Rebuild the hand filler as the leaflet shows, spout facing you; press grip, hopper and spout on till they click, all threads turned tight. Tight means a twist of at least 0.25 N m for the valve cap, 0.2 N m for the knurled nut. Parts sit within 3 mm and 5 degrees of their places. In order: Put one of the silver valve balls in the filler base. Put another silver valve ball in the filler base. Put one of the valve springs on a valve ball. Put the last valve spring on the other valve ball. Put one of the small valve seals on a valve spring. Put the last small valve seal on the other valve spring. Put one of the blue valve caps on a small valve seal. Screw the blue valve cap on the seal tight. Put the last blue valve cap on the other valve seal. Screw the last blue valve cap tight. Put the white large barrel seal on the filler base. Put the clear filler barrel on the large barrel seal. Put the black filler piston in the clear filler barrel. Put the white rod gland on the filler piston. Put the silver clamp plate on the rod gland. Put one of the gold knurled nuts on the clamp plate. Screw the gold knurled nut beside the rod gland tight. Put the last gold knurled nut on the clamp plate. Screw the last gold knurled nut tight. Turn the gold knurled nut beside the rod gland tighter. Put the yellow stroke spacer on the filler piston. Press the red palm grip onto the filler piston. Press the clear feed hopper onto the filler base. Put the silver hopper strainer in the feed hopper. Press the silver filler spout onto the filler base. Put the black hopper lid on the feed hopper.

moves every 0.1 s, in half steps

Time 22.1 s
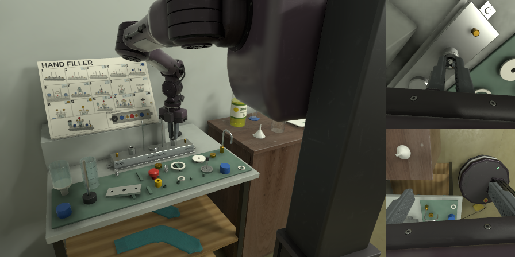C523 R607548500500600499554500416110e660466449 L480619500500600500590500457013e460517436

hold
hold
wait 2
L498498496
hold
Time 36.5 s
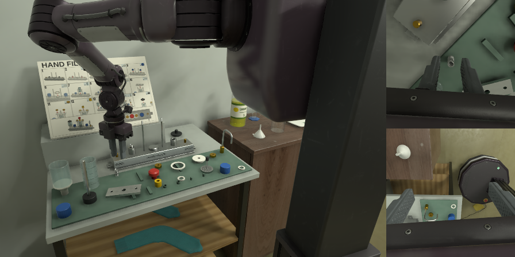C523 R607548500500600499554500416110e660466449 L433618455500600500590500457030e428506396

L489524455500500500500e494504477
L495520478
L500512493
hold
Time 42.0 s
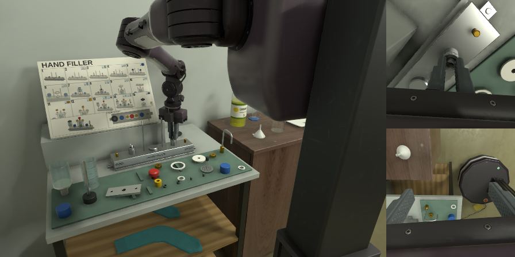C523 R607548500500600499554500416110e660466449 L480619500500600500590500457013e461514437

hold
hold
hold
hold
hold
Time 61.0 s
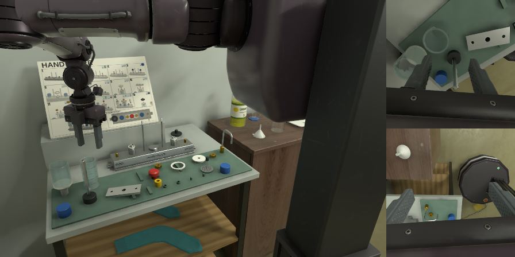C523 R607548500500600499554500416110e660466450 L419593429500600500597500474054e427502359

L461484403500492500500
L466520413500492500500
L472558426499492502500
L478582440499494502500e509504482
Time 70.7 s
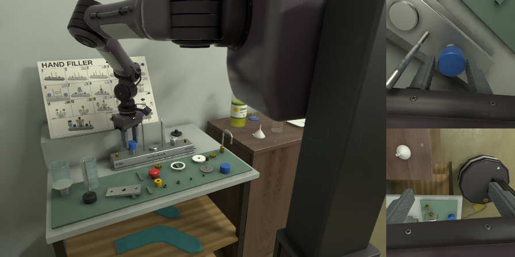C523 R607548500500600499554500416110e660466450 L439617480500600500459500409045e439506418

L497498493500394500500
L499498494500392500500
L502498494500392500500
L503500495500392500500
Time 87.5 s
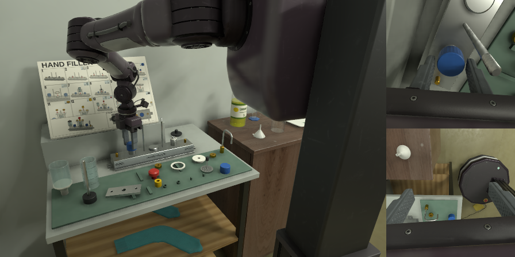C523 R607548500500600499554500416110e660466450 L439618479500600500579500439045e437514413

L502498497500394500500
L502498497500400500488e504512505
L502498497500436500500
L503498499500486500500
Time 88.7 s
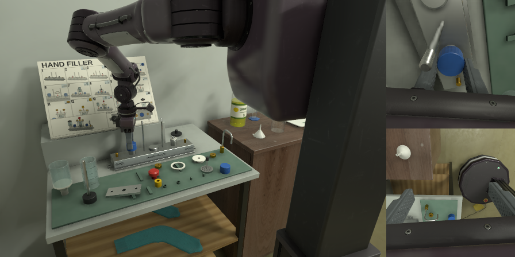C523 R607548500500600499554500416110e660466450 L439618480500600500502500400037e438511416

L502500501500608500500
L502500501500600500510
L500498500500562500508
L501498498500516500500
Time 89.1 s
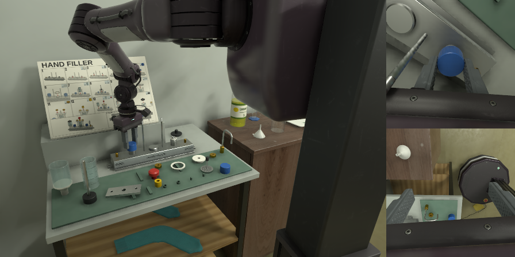C523 R607548500500600499554500416110e660466450 L439618480500600500447500415037e439508418

L499498497500458500500e503504502
L499500494500412500500
L500500493500394500500
L500498493500392500500
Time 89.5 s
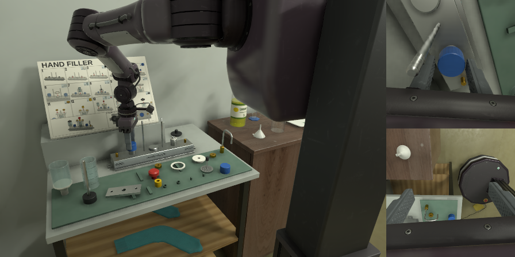C523 R607548500500600499554500416110e660466449 L439618480500600500508500400045e438510416

L500498493500392500500
L502498494500392500500
L502498497500392500500e503516499
L502500497500392500500
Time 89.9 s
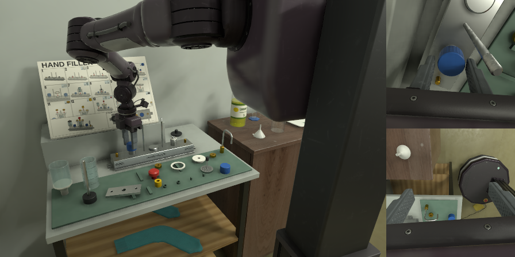C523 R607548500500600499554500416110e660466449 L439618479500600500579500439045e437514413

L503500495500394500500
L503498495500400500488
L504498498500438500500
L502498497500478500500
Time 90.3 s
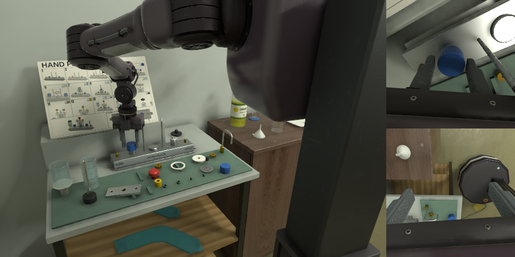C523 R607548500500600499554500416110e660466449 L439618479500600500600500492041e437518412

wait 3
L499498497500500500495
hold
hold
L498498499500546500500
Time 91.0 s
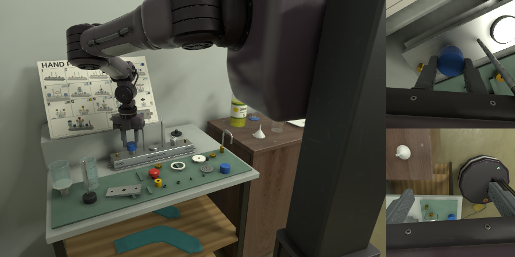C523 R607548500500600499554500416110e660466449 L440618479500600500599500489037e437518411

L498498499500594500500e505482518
L497500501500608500500
L497500501500608500500
L497500501500608500500
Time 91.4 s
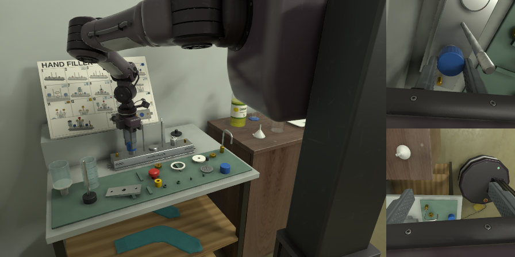C523 R607548500500600499554500416110e660466450 L439618479500600500559500419037e437514414

L499500502500606500500e508480520
L499500502500606500500
L500500500500608500500
L502500501500608500500
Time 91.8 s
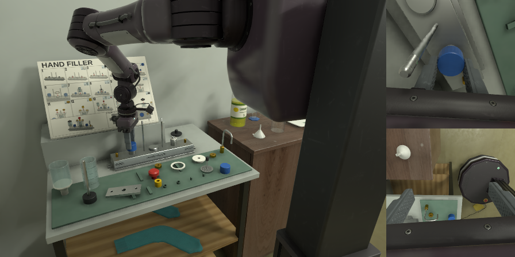C523 R607548500500600499554500416110e660466450 L439618480500600500481500402037e438510416

L502500501500600500510
L500500500500562500508
L501498498500514500500
L499498497500458500500
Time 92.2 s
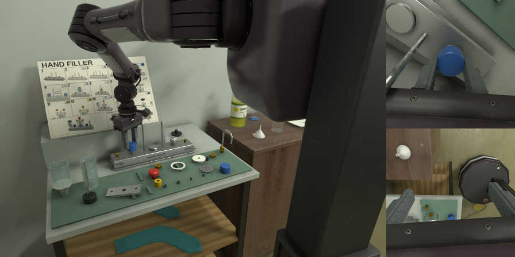C523 R607548500500600499554500416110e660466450 L439619480500600500452500412037e439508418

L501500496500412500500e501514498
L500500493499394502500
L500498493500392500500
L500498493500392500500
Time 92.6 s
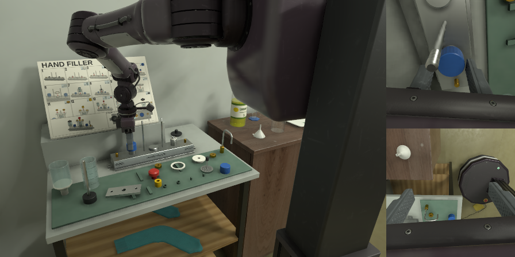C523 R607548500500600499554500416110e660466449 L439619480500600500529500404045e438511415

L501498496500392500500
L502498497500394500500
L503500495500394500500e503516499
L503498495500392500500
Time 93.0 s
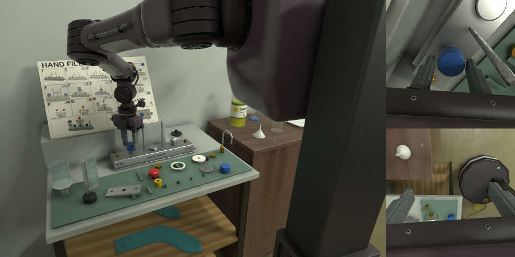C523 R607548500500600499554500416110e660466449 L439619479500600500590500456045e437516413

L505498496500400500500
L502498497500438500500
hold
L501498498
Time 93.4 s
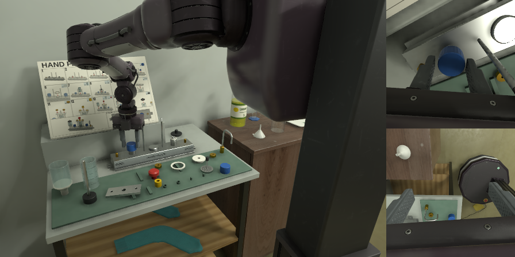C523 R607548500500600499554500416110e660466449 L439619479500600500600500492045e437518412

L502500497500500500484
hold
L501498498
hold
hold
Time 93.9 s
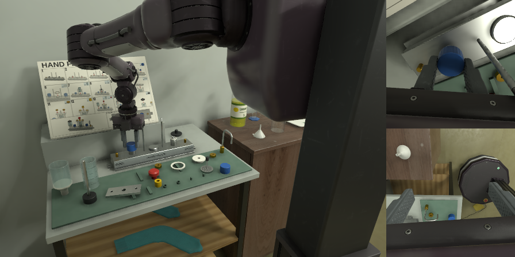C523 R607548500500600499554500416110e660466449 L440619479500600500600500493037e437518412

hold
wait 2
L499498497500542500500
L498498499500584500500
L498500499500596500500e506482516
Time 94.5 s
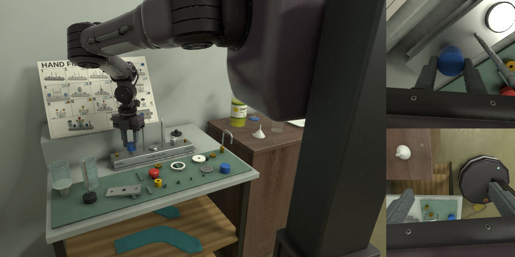C523 R607548500500600499554500416110e660466449 L439619479500600500593500462037e437517412

L498500499500596500500
L497500501500598500500
L500500500500592500500
L500500500500558500500
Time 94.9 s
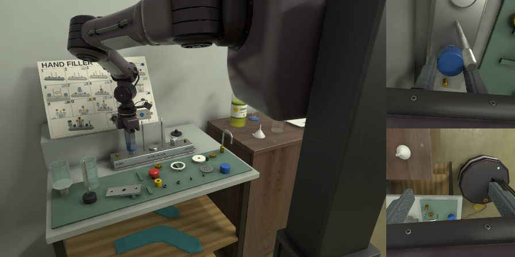C523 R607548500500600499554500416110e660465450 L439619480500600500546500411038e437513414

L498498499500522500500
hold
hold
L498498499502536501500
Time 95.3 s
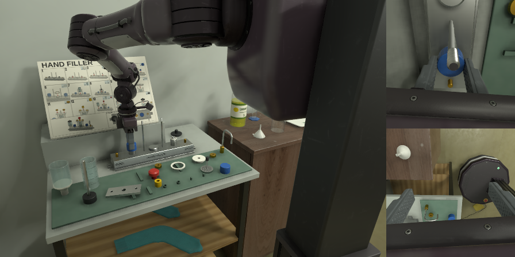C523 R607548500500600499554500416110e660465450 L439619480500600500538499407037e438513415

L498498499502568501500e505484515
L502498501500578500500
L502498501500576500510
L501498498500548500507
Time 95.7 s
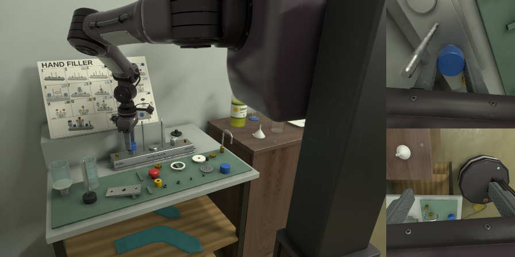C523 R607548500500600499554500416110e660466449 L439619480500600500487500401038e438510416

L501498498500518500500
hold
hold
hold
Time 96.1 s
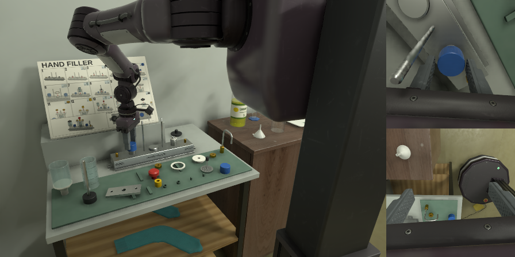C523 R607548500500600499554500416110e660466449 L439619480500600500479500402045e438509417

hold
hold
L501476498500500500509
L502450497
L508422496500496500500
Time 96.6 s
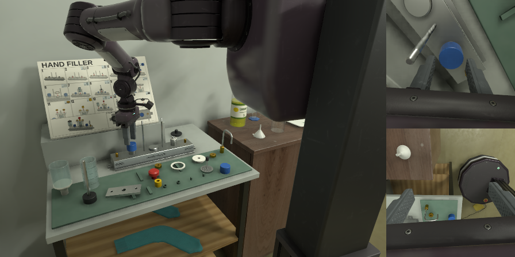C523 R607548500500600499554500416110e660466449 L439611480500600500479500402045e437506415

L517402492500492500500
L527394492500488500500
L538402489500482500500e494456487
Re492494504 L563434484498468499500e503460499
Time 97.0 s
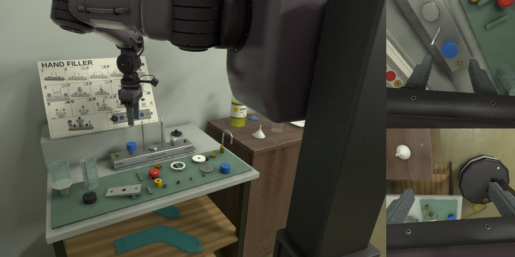C523 R607548500500600499554500416110e660466449 L446590478500600501491501400054e434497410

L589470477498454499500e506480509
L602504476500448500500e510502518
L603526475500448500500
L601532473498448499500
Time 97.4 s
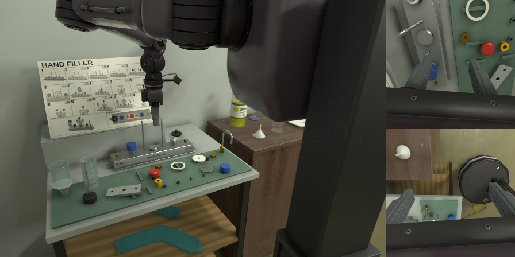C523 R607548500500600499554500416110e660465449 L468592474500600500530500405054e435496412

L601536473498448499500
L600536475500450500500
L600536475501450498500
L600536475501448498500
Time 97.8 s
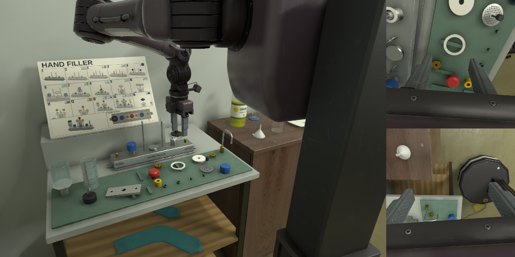C523 R607548500500600499554500416110e660465449 L491600469500600500564500423054e440504420

L599536474500448500500e543536548
L599536474500448500500e551532550
L601536473501448498500e555534548
L600536475501450498500e563528549
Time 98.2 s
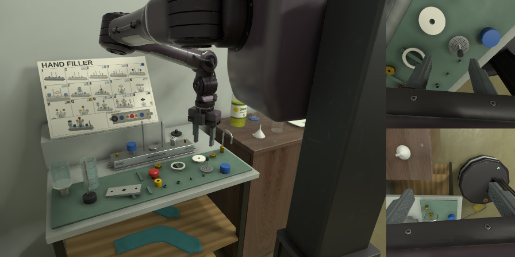C523 R607548500500600499554500416110e660465449 L513609463500600500589500454054e451511431

L596536475500452500500e570532546
L582544477500456500500e563538535
L563550481501466498500
L535544490501480498500
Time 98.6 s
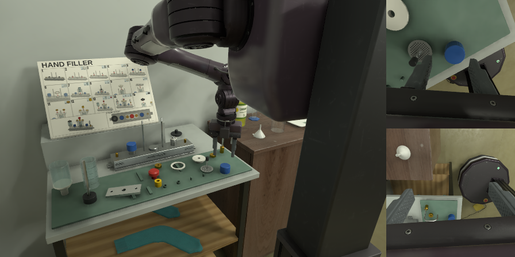C523 R608548500500600499554500416110e660465449 L530619460500600500598500481054e465519439

L516534494500490500500
L504518498
L499504497
hold
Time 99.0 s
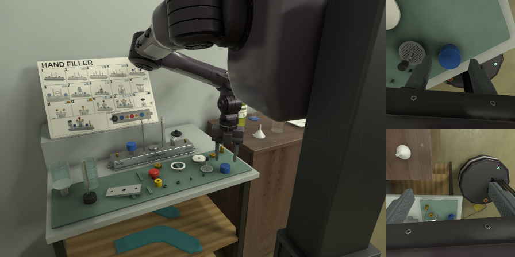C523 R607548500500600499554500416110e660465449 L531622459500600500599500484054e467523439

hold
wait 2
L497500498
hold
hold
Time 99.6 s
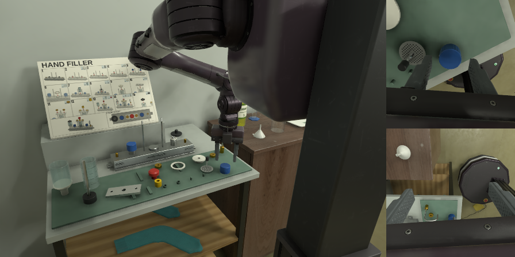C523 R607548500500600499554500416110e660465449 L531622459500600500599500484054e467523439

hold
L498516496
L497534498
L498538499
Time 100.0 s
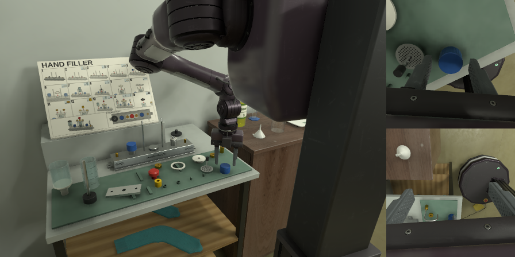C523 R607548500500600499554500416110e660465449 L531627459499600500599500484054e468525438

L498530499
L499516497
hold
L499500497
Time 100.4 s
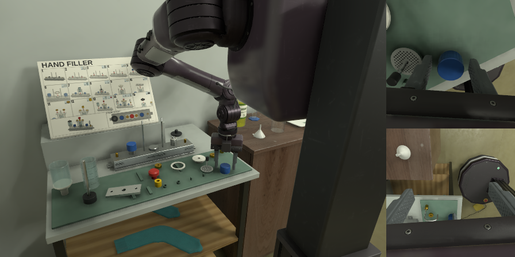C523 R607548500500600499554500416110e660465449 L531631459500600500599500484054e469527438

L499500497501500498479
hold
hold
hold
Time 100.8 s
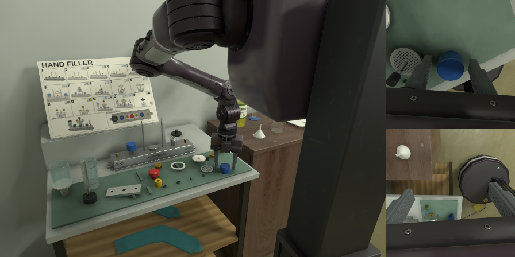C523 R607548500500600499554500416110e660465449 L531631459500600500599500484047e468527438

hold
hold
hold
hold
L496478499500500500494
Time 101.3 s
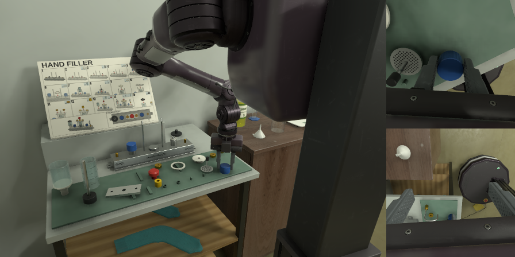C523 R607548500500600499554500416110e660465449 L531630459500600500599500484037e468527438

L489458505
L467454524500498500500e477462502
L443458544e469460496
L426466557500496500500e466468490
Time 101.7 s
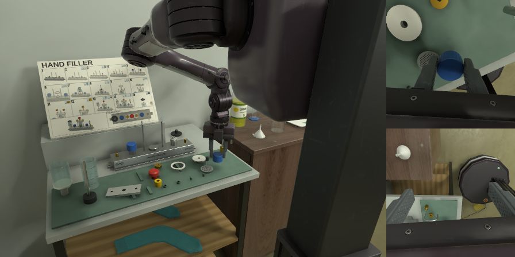C523 R607548500500600499554500416110e660465449 L522621467500600500599500485037e463520437

L422474561e471470490
L423476562500496500500e477474492
L423476562500496500500
L420474562500496500500
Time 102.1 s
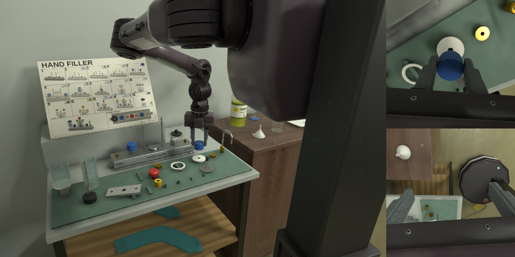C523 R607548500500600499554500416110e660465449 L505616481500600500599500488037e457515435

L422476561502496501500
L422476561502496501500
L422478561500496500500
L429480556500496500500e516482513
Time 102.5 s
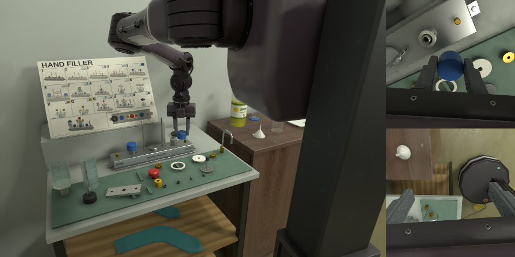C523 R607548500500600499554500416110e660465449 L487611495501600500600499491037e456511435

L440486547
L459500530502498501500
L480510513
L491508503
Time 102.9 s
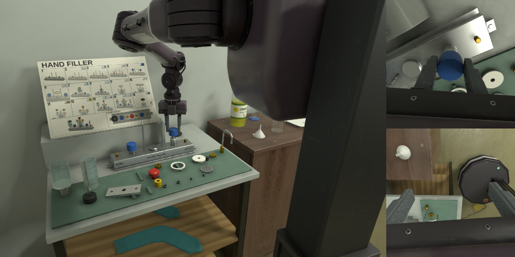C523 R607548500500600499554500416110e660465449 L480611501500600500600500492037e458510437

hold
hold
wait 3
L501500496
hold
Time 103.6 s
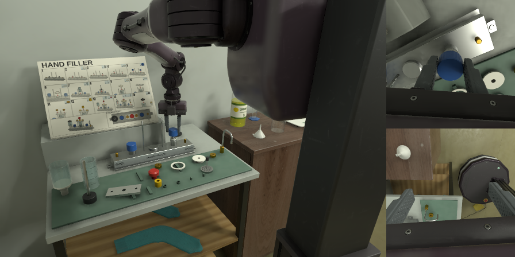C523 R607548500500600499554500416110e660465449 L480612501500600500600500492037e459510437

hold
hold
L499506497
L499514497
L501516496
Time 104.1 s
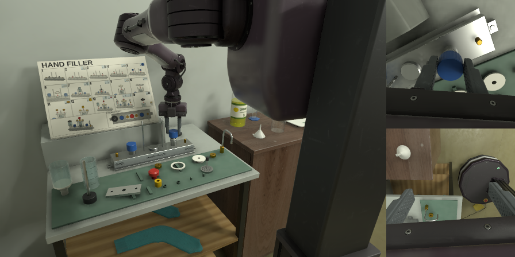C523 R607548500500600499554500416110e660465449 L480614501500600500600500492037e459511437

L499516497
L498516499
L498516496
hold
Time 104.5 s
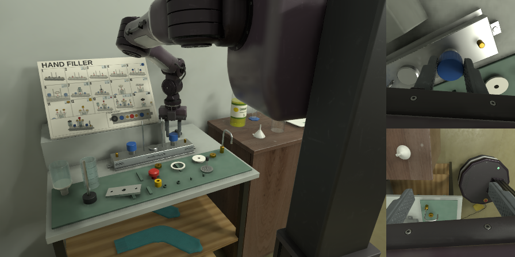C523 R607548500500600499554500416110e660465449 L480617501500600500600500492037e460514437

L499502497
hold
hold
L501502496500538500500
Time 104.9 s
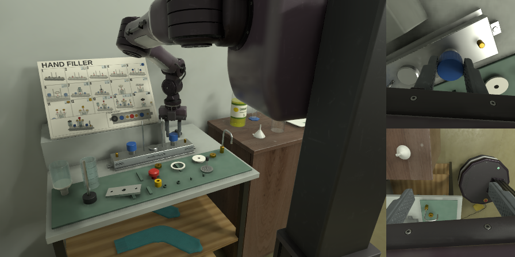C523 R607548500500600499554500416110e660465449 L480617501500600500599500489037e460514437

L502502497500576500500
L503502495500590500500
L503502495500590500500e514478512
L502502494500590500500
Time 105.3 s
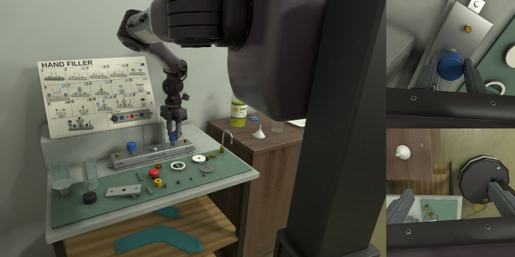C523 R607548500500600499554500416110e660465449 L481617501500600500571500430037e462510439

L502502494500592500500
L502502494500592500500
L500502493500592500500e508494506
L500502493500592500500e505502503
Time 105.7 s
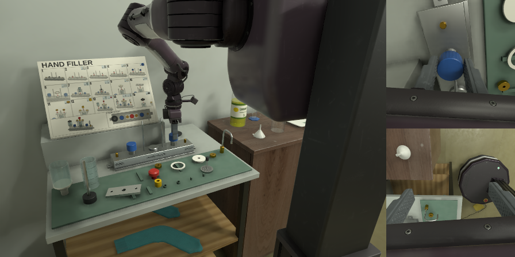C523 R607548500500600499554500416110e660465449 L481617500500600500510500400037e463506440

L500502493500590500500e502510501
L500502493500590500500
L499502494500584500510e505504503
L499502494500554500508
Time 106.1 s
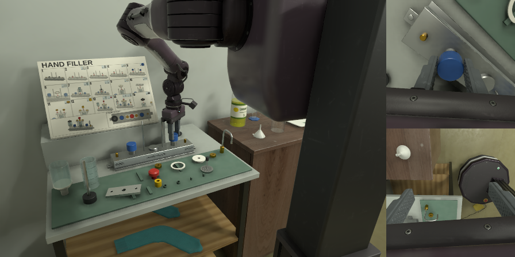C523 R607548500500600499554500416110e660465449 L481617499500600500450500414037e462506440

L499502497500512500500
L501502498500458500500
L500500500500414500500
L497498501500396500500
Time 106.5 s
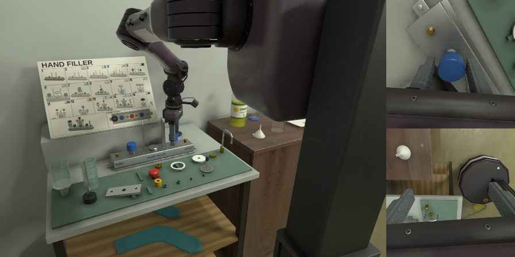C523 R607548500500600499554500416110e660465449 L481618500500600500488500401045e461509439

L498498499500394500500
L498498499500392500500
L497500501500392500500
L497500501500394500500e507522497
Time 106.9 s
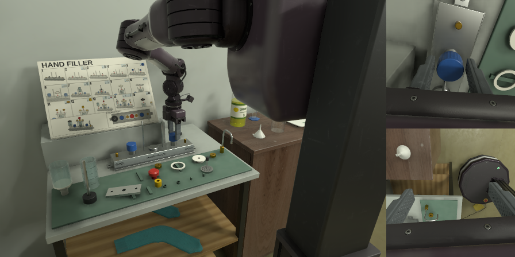C523 R607548500500600499554500416110e660465449 L481618501500600500565500424045e460515437

L496498499500392500500
L496498499500392500500
L495500497500400500488
L497498498500438500500
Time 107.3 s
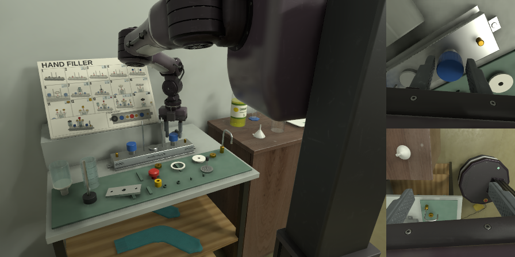C523 R607548500500600499554500416110e660465449 L480618501500600500599500489045e460520436

hold
hold
L501498496502500501500
hold
